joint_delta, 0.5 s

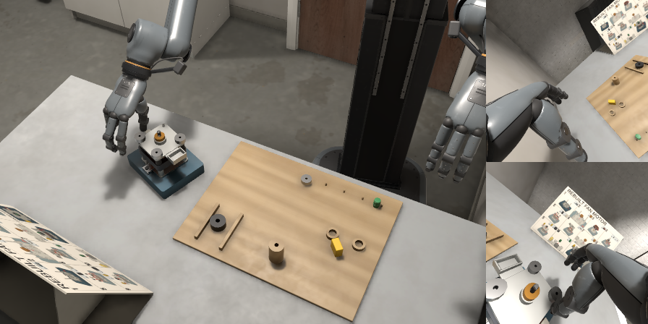R joints -31 71 0 100 33 -22 45, 451 -586 132, 16 -5 -99, 95 -27 17, 75, tips 17 1 124, 28 92 125, 6 92 124, -13 40 67. L joints 23 8 -25 123 10 -103 17, 521 61 316, 0 0 -100, -93 36 0, 96, tips 17 13 122, 29 -106 123, 6 -107 125, -18 -107 121. Torso joints 775. Base. Camera 1204 -132 1038, -62 -16 -77, -21 98 -3

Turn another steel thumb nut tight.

R567482459483487471500491t500500500i500500500m500500500r500500500 L501500500497500501500500 B500500500
